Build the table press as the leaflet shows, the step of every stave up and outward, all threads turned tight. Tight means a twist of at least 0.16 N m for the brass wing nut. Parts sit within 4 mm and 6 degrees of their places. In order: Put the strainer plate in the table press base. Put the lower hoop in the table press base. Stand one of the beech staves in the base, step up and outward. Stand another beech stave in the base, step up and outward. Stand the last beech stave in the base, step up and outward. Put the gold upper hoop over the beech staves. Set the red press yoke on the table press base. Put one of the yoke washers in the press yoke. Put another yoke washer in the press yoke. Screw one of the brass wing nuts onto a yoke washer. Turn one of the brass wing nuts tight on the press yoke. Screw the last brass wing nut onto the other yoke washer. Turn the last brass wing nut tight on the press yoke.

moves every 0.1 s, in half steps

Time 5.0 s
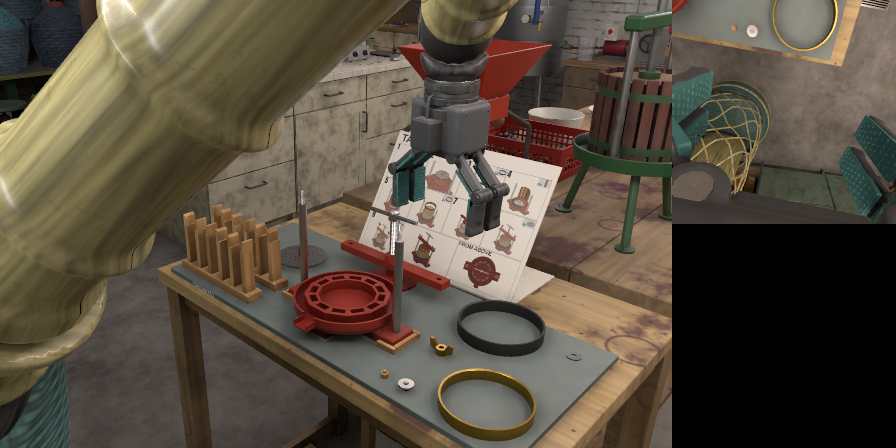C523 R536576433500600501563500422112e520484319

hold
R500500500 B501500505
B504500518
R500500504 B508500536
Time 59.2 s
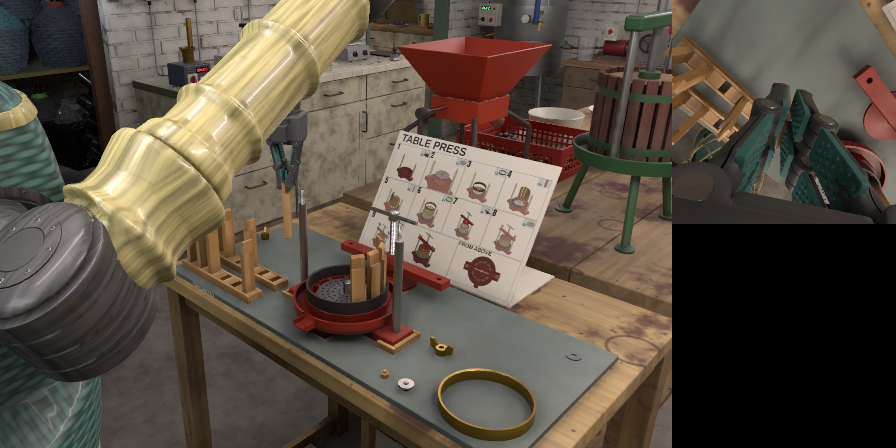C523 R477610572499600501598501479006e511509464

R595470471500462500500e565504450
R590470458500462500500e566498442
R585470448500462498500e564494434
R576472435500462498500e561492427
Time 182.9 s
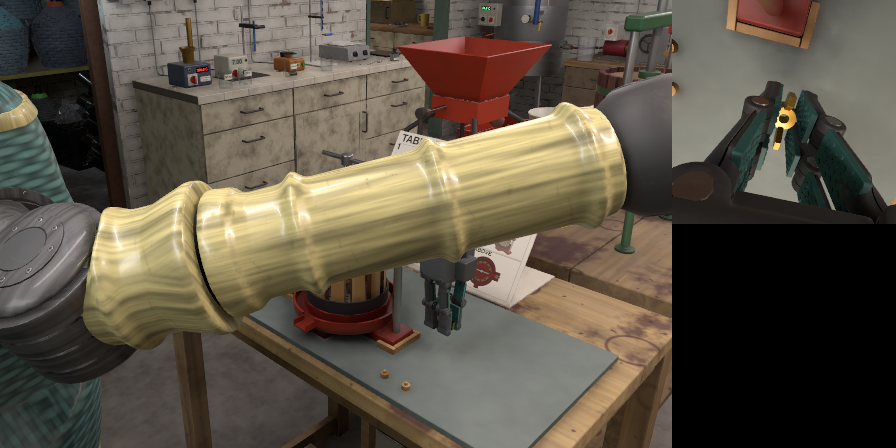C523 R548642484500600501575499566015e569538375

R497396532500524500500e488456505
R492396541498526500500e486456519
R488400545498526500500e483452529
R482400547500526500500e479446532
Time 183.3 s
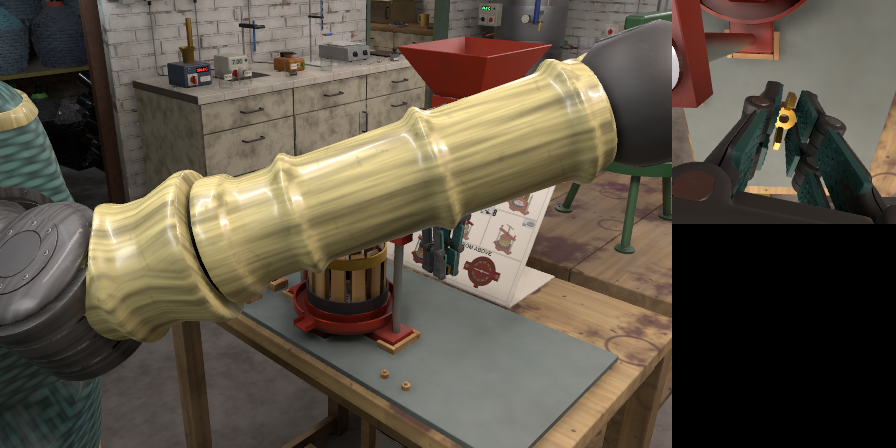C523 R546619493500600501587499550015e566529378

R472402544500528500500e479450530
R462404539500528500500e477452528
R453410526500530500500e476450520
R443420511500534502500e477452510
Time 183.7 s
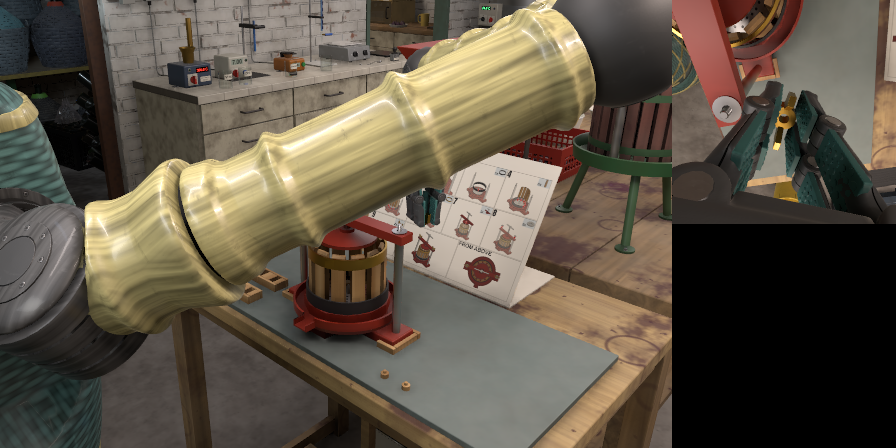C523 R537599500500600501596500529015e561517384

R442444495500534502500e482460500
R451474487500530500500e488474497
R469502489500524500500
R489518493500516502500
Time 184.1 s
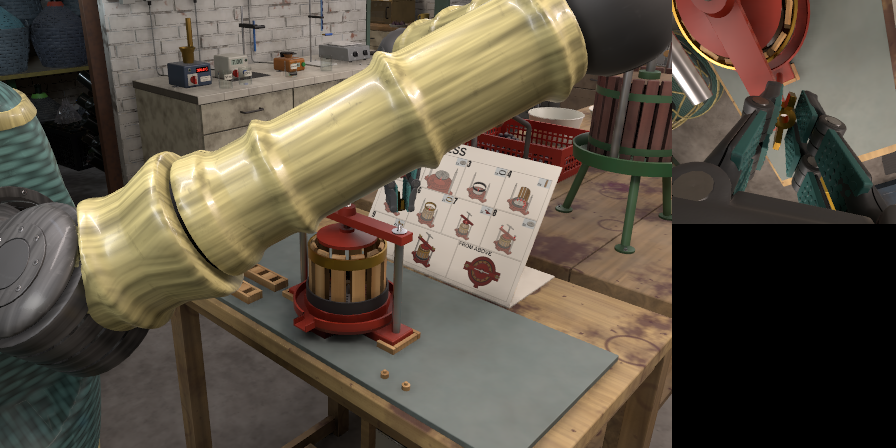C523 R528595498500600501600500508015e558511383

R496514498
hold
hold
R499500492
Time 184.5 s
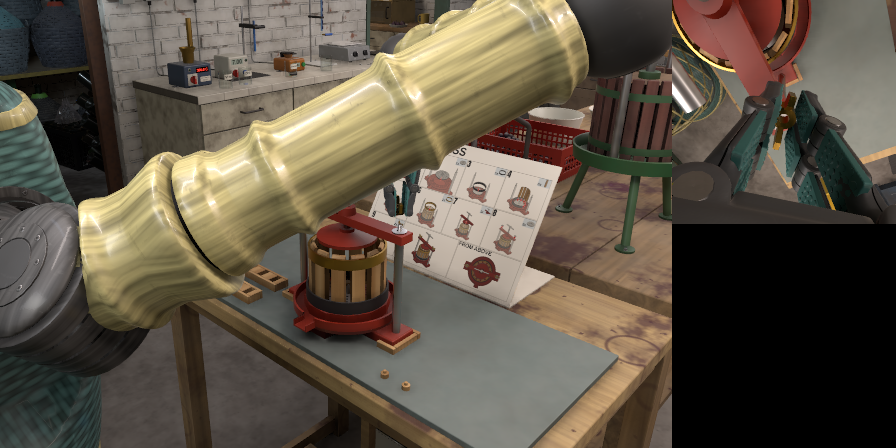C523 R528596497500600501600500507015e558511383

R500502482
R500504480
R500506482
R499510488498500500500
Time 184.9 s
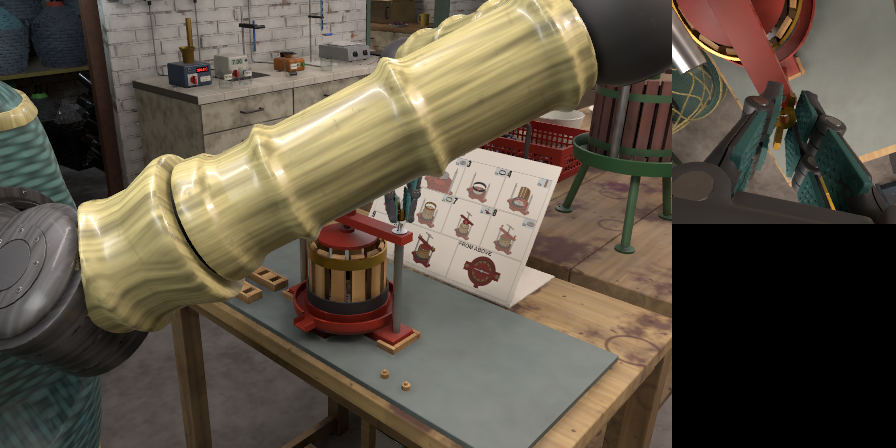C523 R528597494500600501600500507015e559512380

R499512492
R498510496
R498508500
R498510500
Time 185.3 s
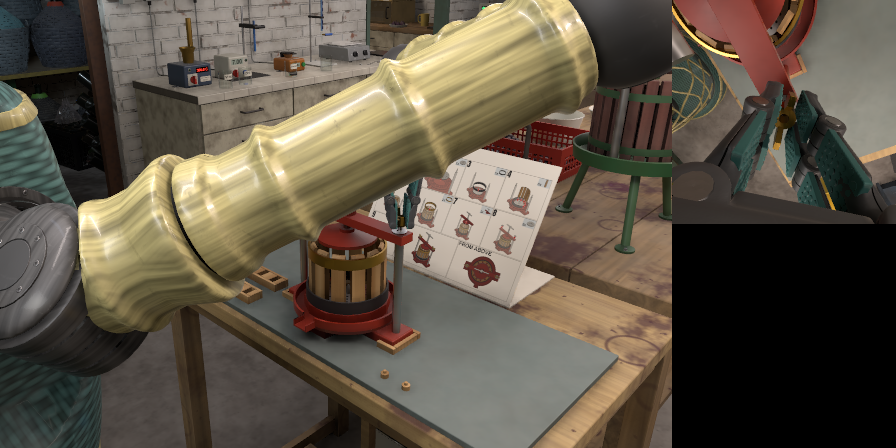C523 R528600493500600501600500507015e559513380

R498512500
R498506500500500500500
hold
R498504500
hold
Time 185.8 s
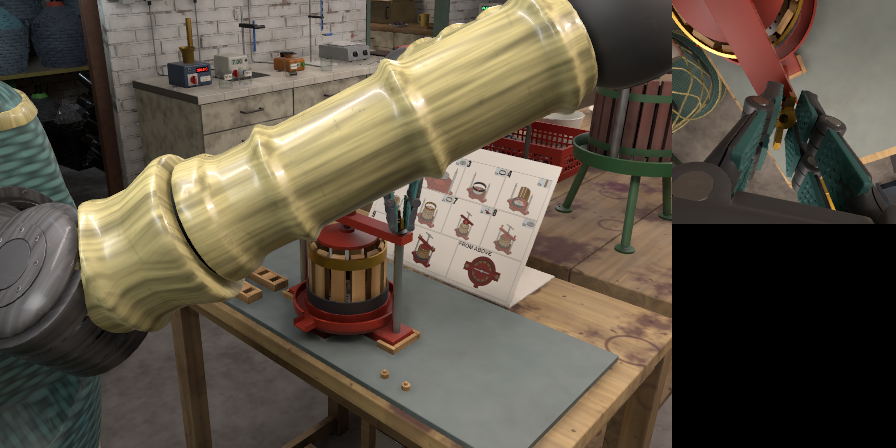C523 R529601493500600501600500507015e559513380

R498504500500508500500e502506500
R498504500500544500500e498496502
R498504500500584500500
R498504500498602500500e483470507
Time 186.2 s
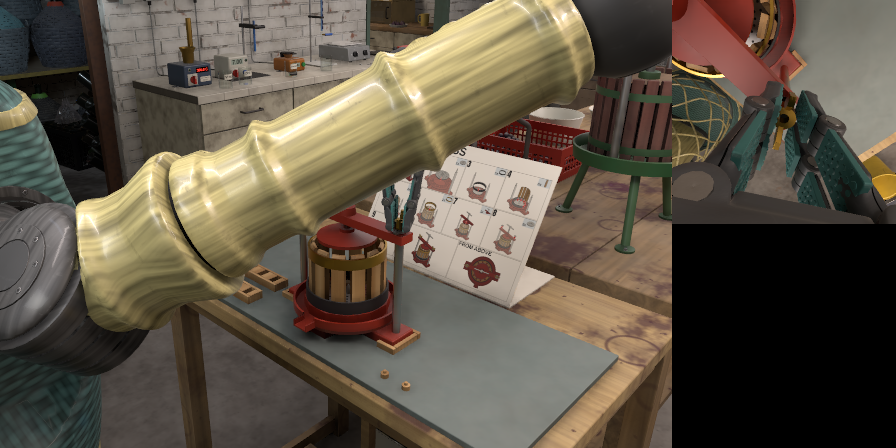C523 R529601493500600501594500465015e558511380

R498504500498602500535
R498504500500572500500e488480503
hold
R500498500500506500500
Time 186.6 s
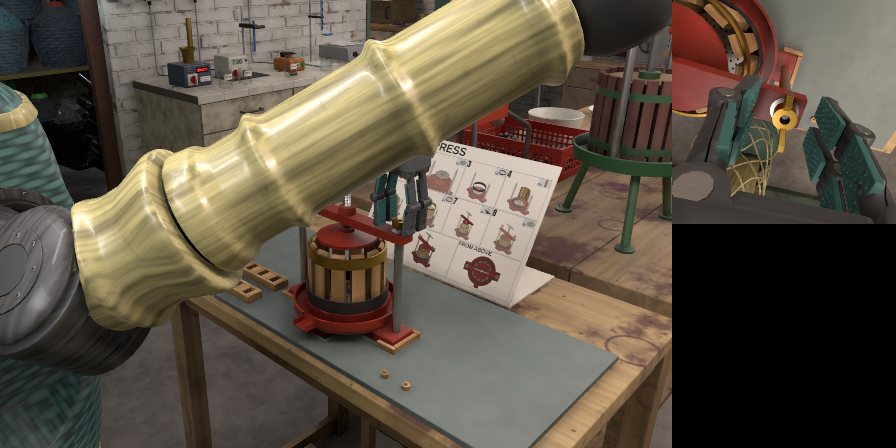C523 R528601493500600501572501431050e556507381

hold
R513492509
R532486521
R548488522
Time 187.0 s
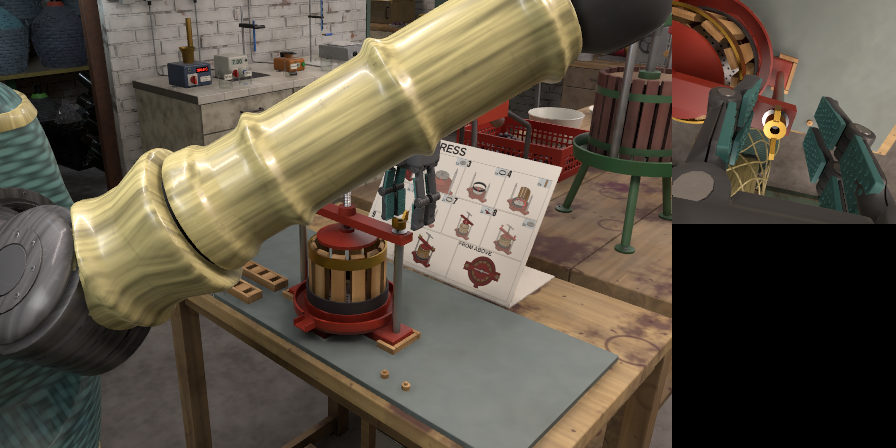C523 R532600495500600501572501430050e555506382

R555496515e508514503
R551500497e511518485
R540500476e511516469
R520498458e508512453
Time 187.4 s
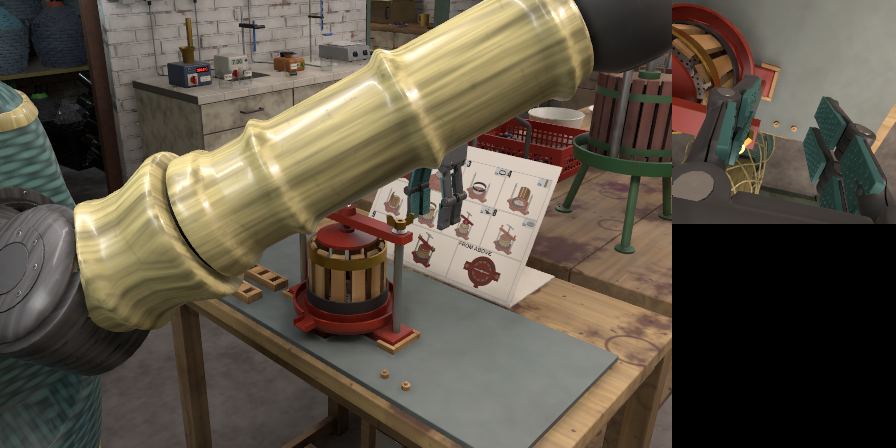C523 R543599493500600501571501430050e557510379

R497500444e507510444
R468500435e503506440
R442498432e499502444
R430498447e495498463
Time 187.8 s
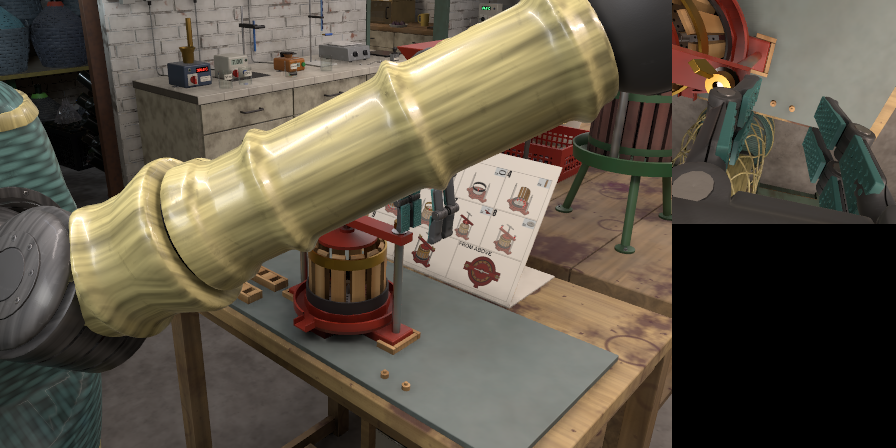C523 R535599479500600501571501430050e558511366

R434498472e495492488
R445500503
R457500526
R478500544
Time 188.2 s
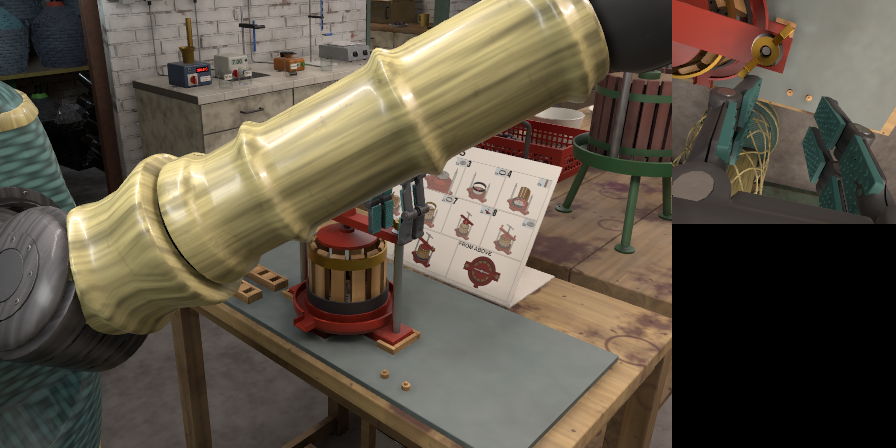C523 R525599481500600501571500430050e557508368

R499500558e495490560
R530500567e499500558
R556502567e501506552
R566502552e503510532
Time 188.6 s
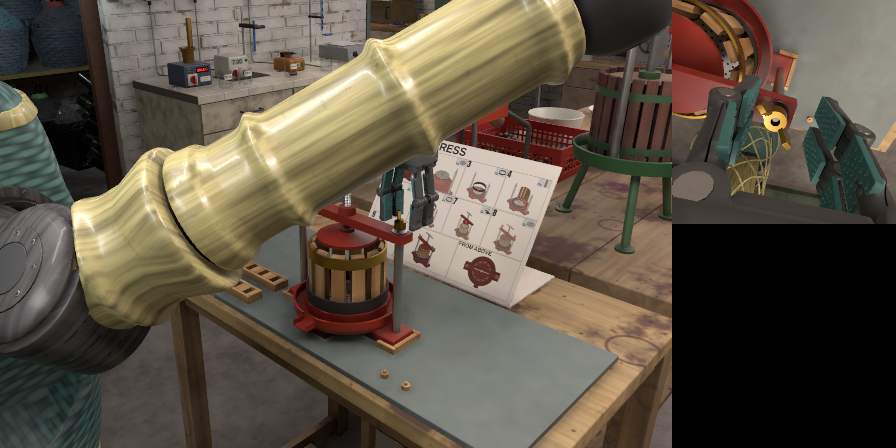C523 R531599493500600500572500430050e556507381

R564500528e507514511
R553498497e509516485
R541498474e509514465
R520500456e508512453
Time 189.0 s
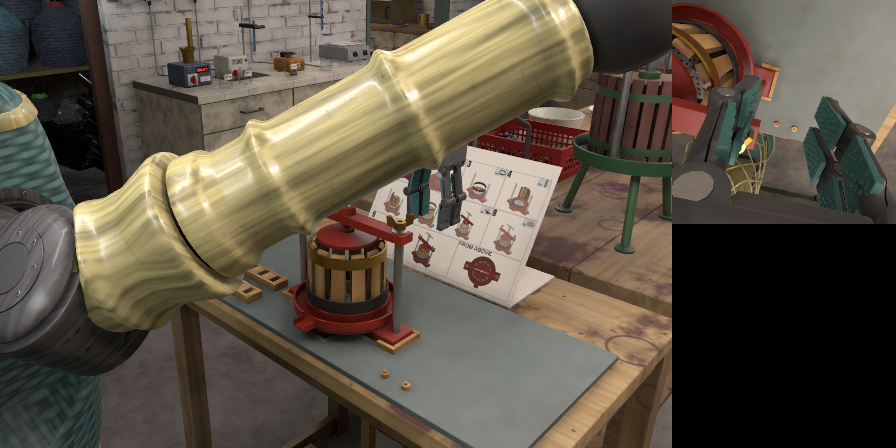C523 R543599493500600501572501430050e557510379

R499500444e507510442
R468500435e503506440
R442498432e499502444
R430498449e495496463
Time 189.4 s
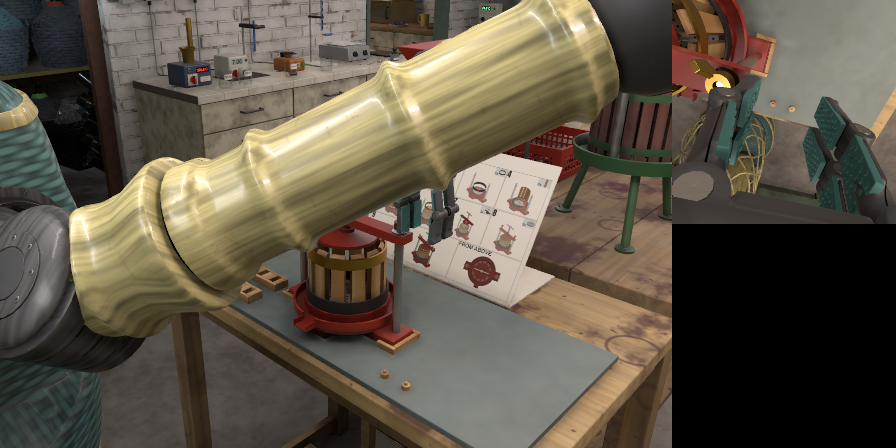C523 R535600479500600501571501430050e558511366

R434498474e493490493
R445500503e492484519
R455500526e492480541
R478500542e493484554
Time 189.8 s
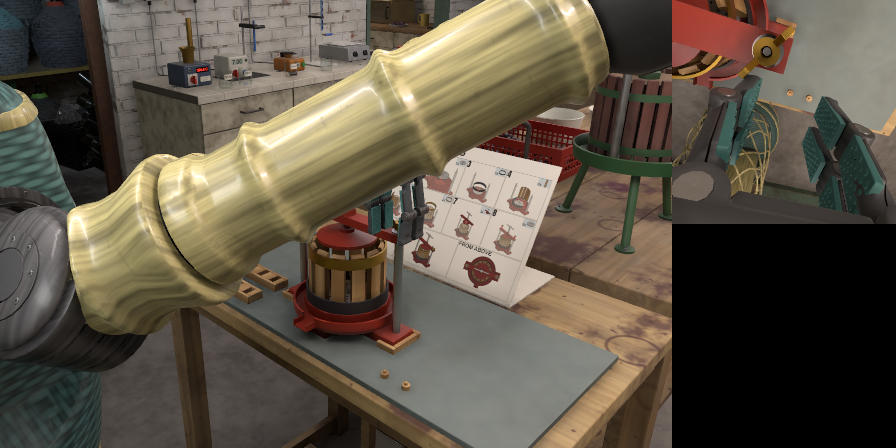C523 R525600481501600501571500430050e557508368

R499500556e493488558
R530500567e497498556
R558502570e501506552
R566502552e503510532
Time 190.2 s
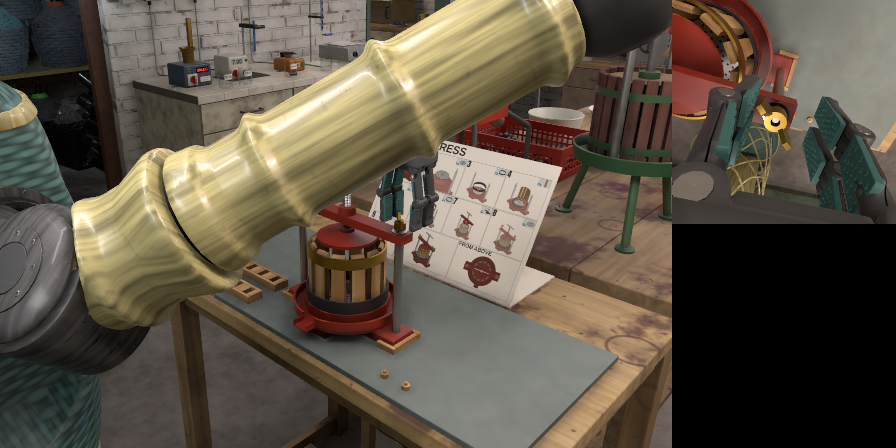C523 R533600495500600500572500430050e556507381

R562500526e507514511
R553498497e509514485
R540498476e509512467
R520500456e509512451
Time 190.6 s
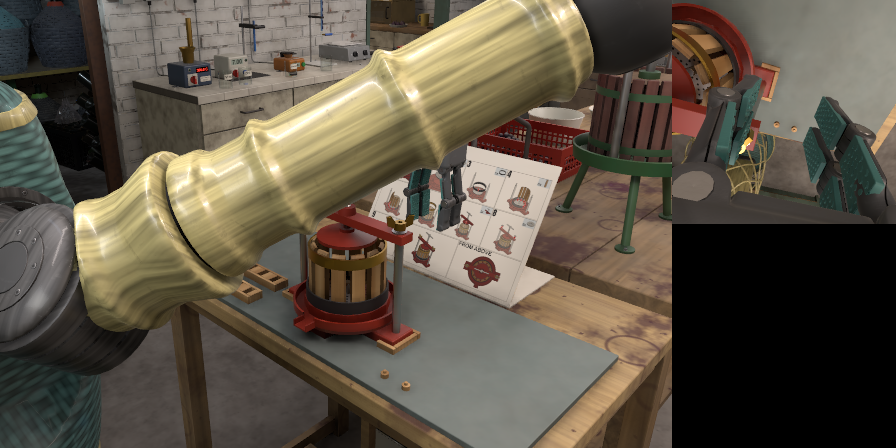C523 R543600493500600501572501430050e558510379

R499500444e507510442
R468500435e503506440
R442498432e499504442
R430498447e495498461
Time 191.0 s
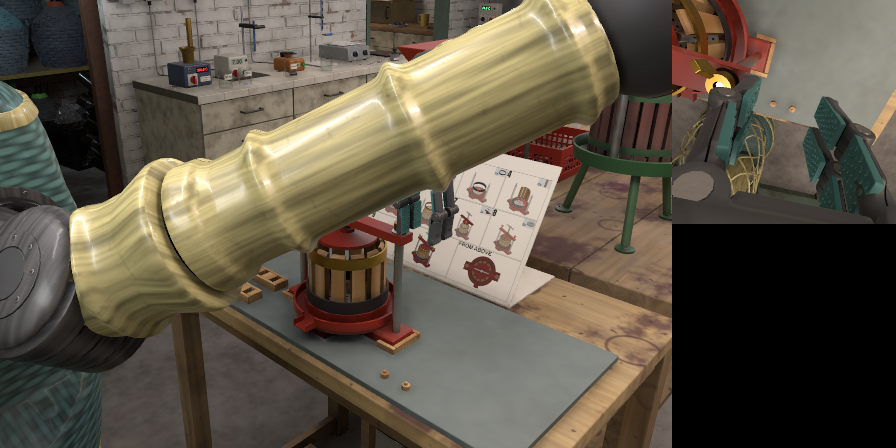C523 R537600481500600501571501430050e559512366

R434498472e493490491
R444500503e492482521
R457500526e492480541
R478500544e493484554
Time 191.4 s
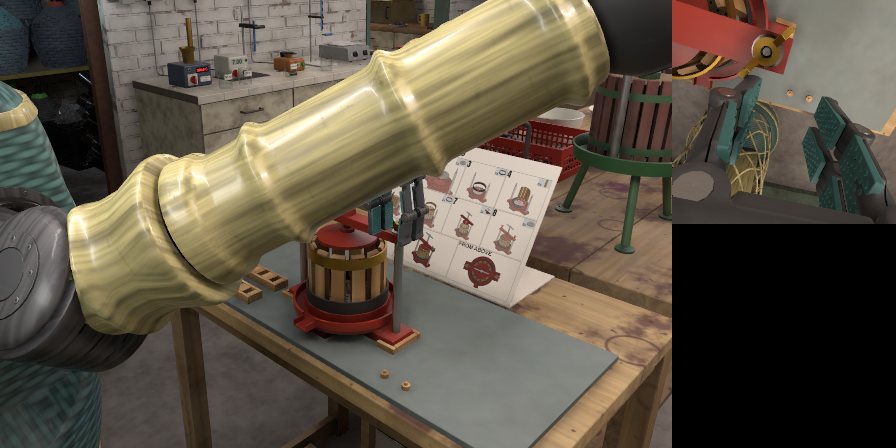C523 R526600480501600501571500430050e557508368

R499500556e493488558
R530500565e495496560
R556502569e501506552
R566500552e505512533
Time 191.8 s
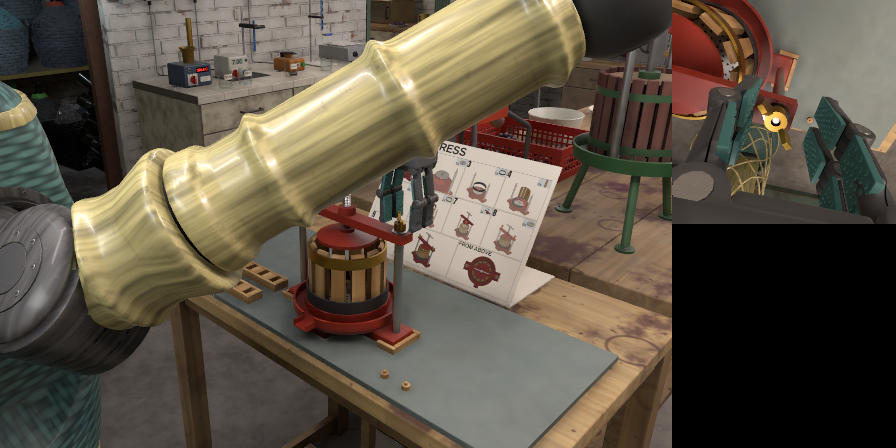C523 R533600495500600500572500430050e556507381

R564500526e507514509
R555498497e510516483
R540500476
R520500458
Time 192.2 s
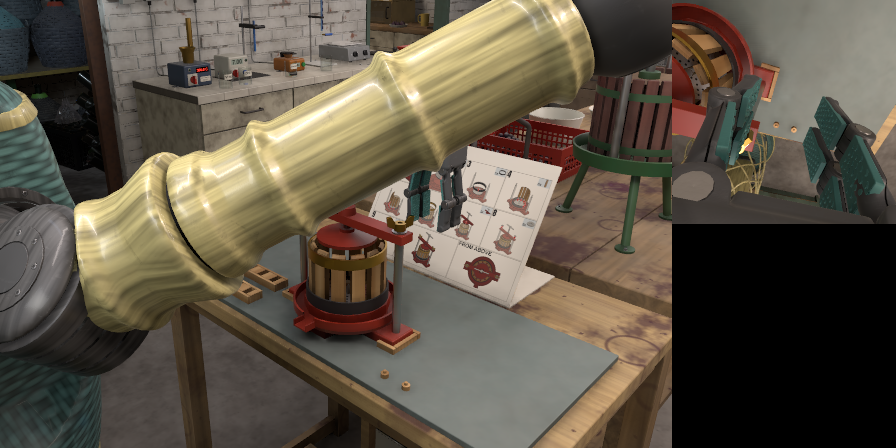C523 R543600493500600501572501430050e558510379

R497500444
R468498435e503508440
R442498432e501506442
R430498447e497498464
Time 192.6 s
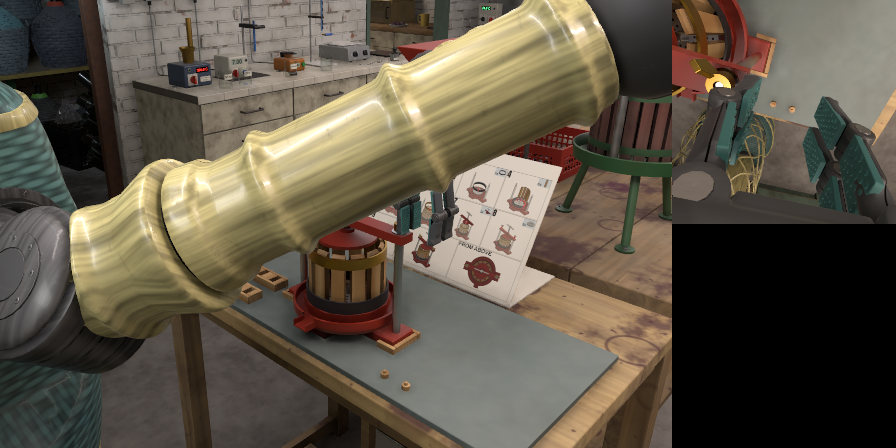C523 R535600479500600501571501430050e559512366

R434500472e495490489
R445500503e492484519
R457500526e490480543
R478500544e491482553
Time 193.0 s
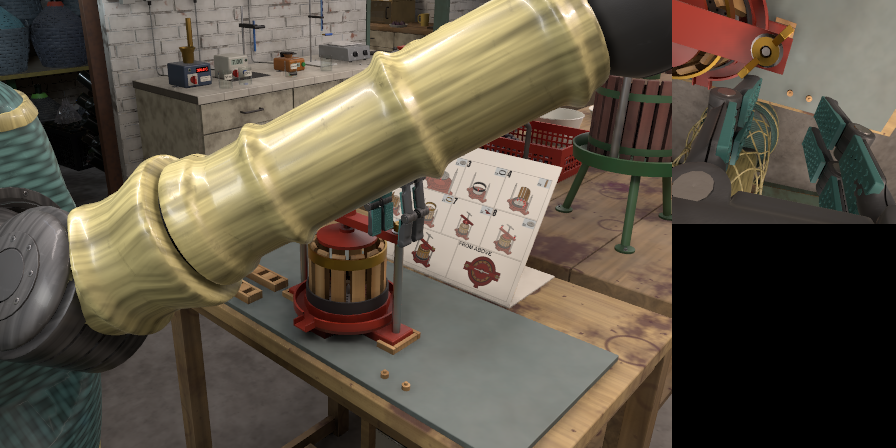C523 R525600481500600501571500430050e557509368

R499500556e495488558
R518498548e498498540
R533496533
R527494516
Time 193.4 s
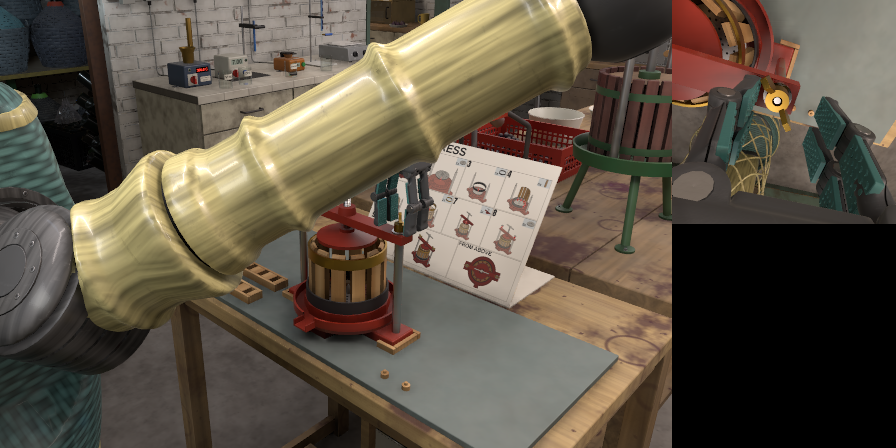C523 R529600490500600500572500430050e556507377

R512496505
hold
hold
R493498509500500500486
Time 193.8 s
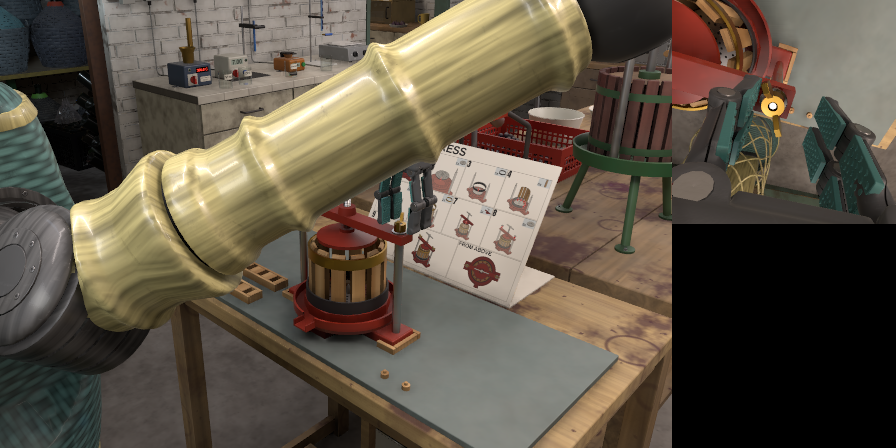C523 R530599490500600501572501430050e556507377

R488498517500500500460
R489500515500500500460
R495500506500500500473
hold
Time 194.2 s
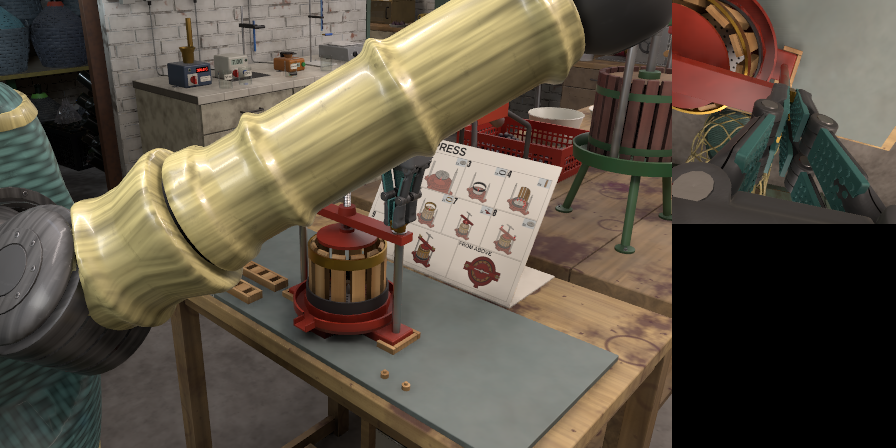C523 R529600492500600501572501430004e555506380

R498498500500508500500
R500498500500544500500e494488501
R500498500500584500500e483474507
R500498500500602500500e477464508
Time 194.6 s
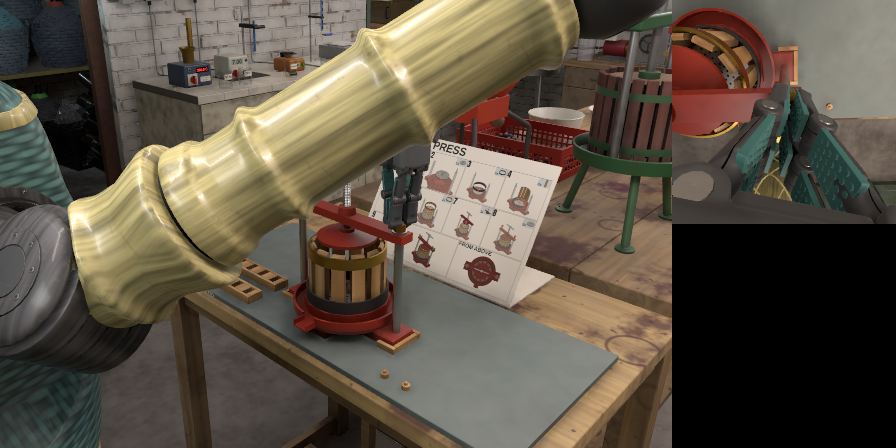C523 R529600492500600501536501407004e554503381

R500498500500606500500e473460508
R500496500498606500500e469458511
R500496500498606500500e467456513
R500496500500574500500
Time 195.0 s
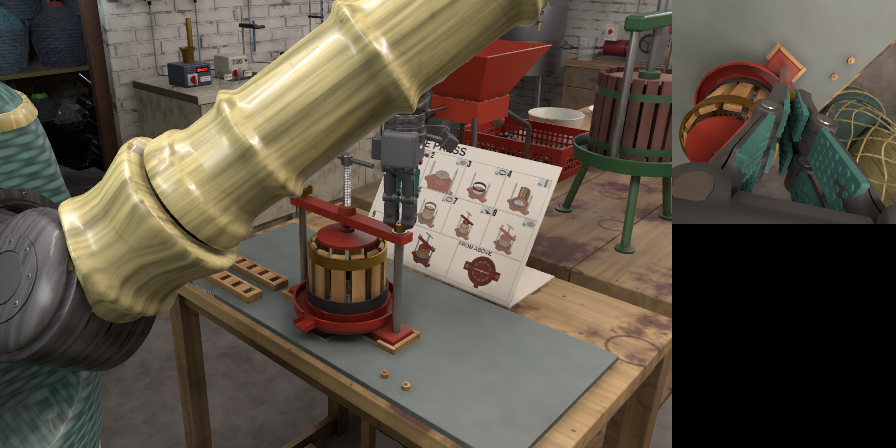C523 R528600493500600501462500408004e547495383

R500496500500530500500
hold
hold
R500496500500504498518
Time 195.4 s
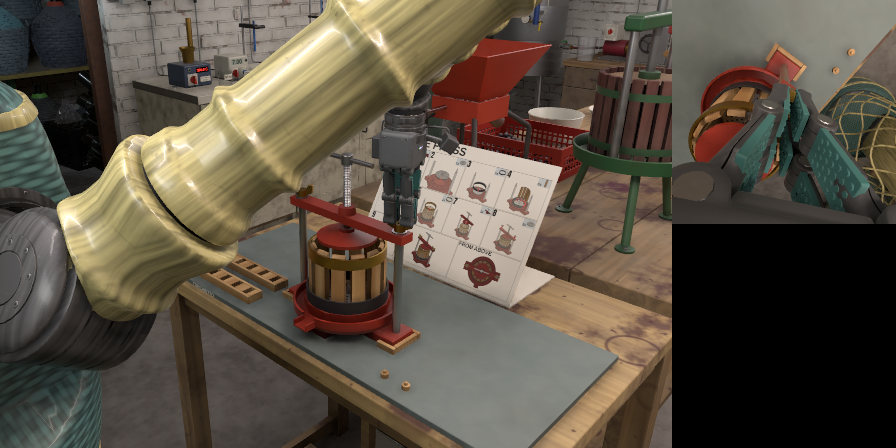C523 R528600493500600501457500410005e546493384

hold
R498498500500502500500
hold
R500490500500500500505
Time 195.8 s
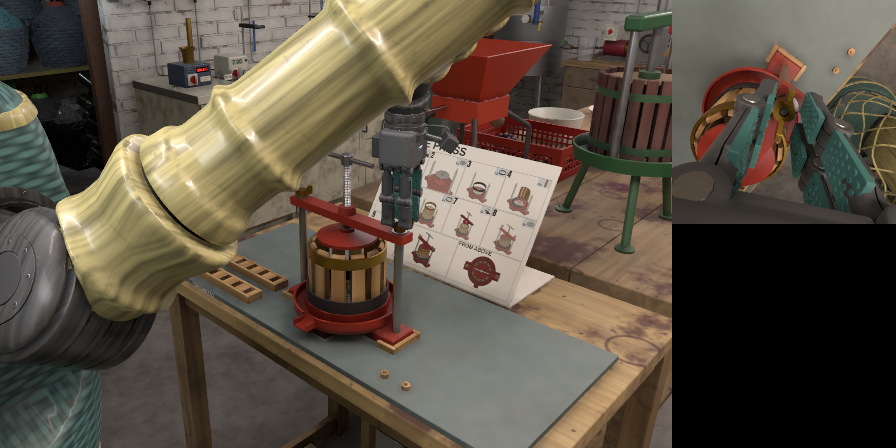C523 R529599493500600501456501410024e546492384

R498464498e497494486
R497438492500500500516e493488471
R498422476e488482453
R500424460500500500515e490484439
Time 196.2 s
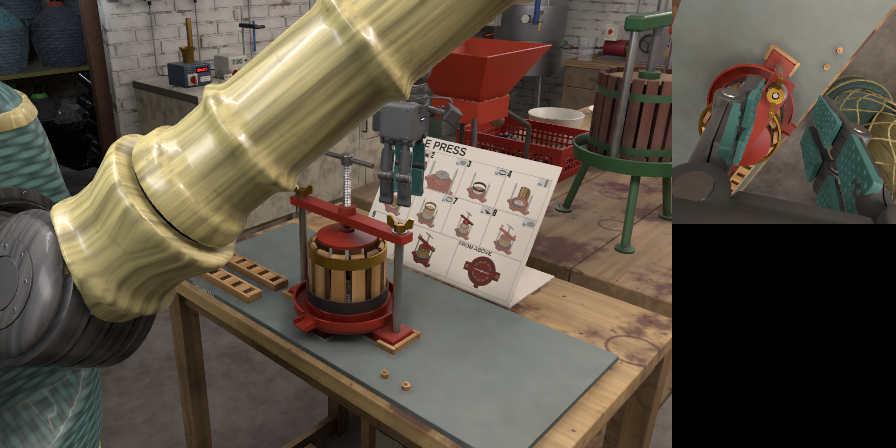C523 R528585489500600501456501410048e544490377

R499440450e494492435
R499462450498500500505e499500442
R497482462
R498492478
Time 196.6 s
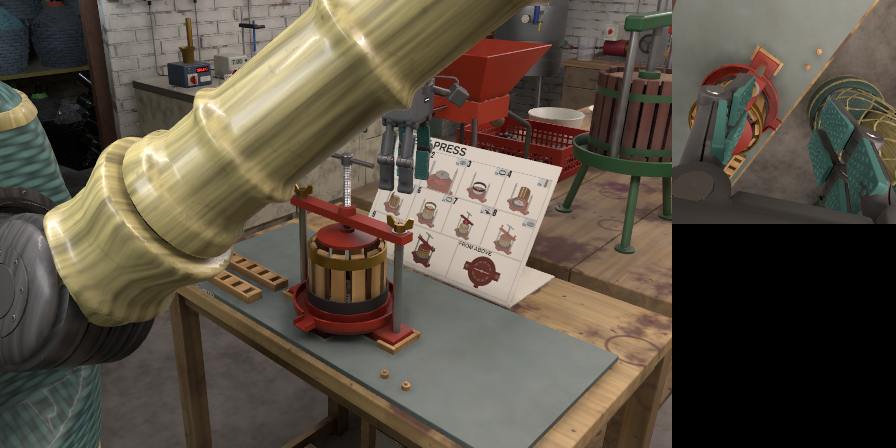C523 R528578479500600501456501410060e544489365

hold
R498498498
R500500500
hold
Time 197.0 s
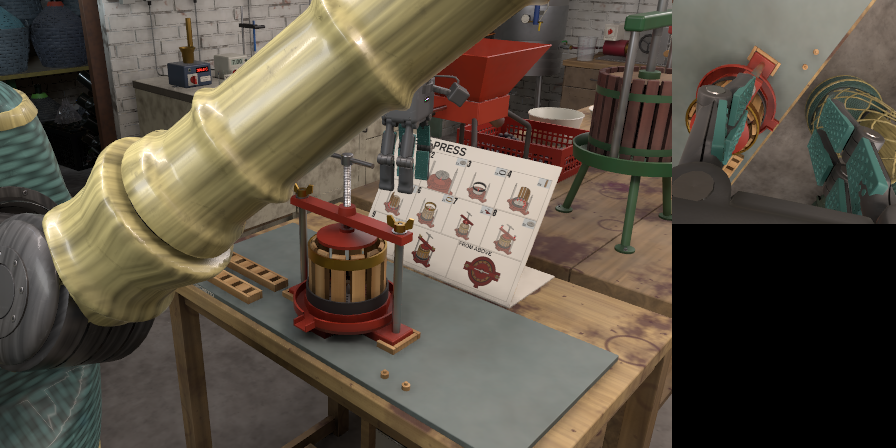C523 R528578479500600500456500410060e544489363

hold
hold
hold
hold
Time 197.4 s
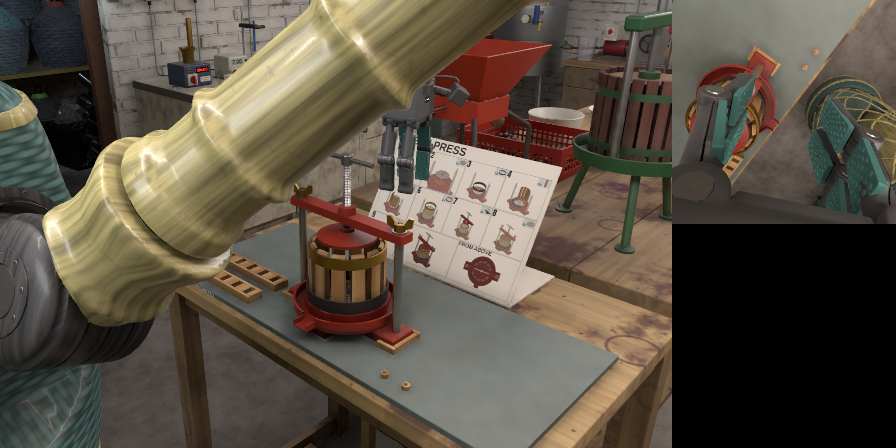C523 R528578479500600500456500410060e544489363

hold
hold
hold
hold
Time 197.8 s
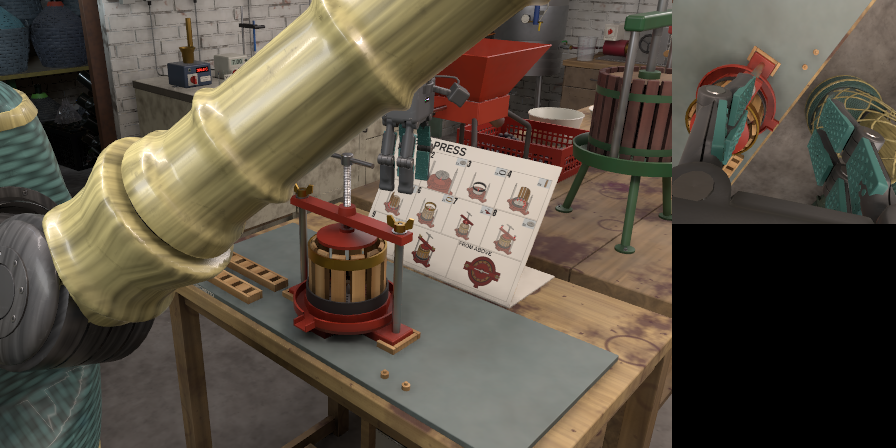C523 R528578479500600500456500410060e544489363

done
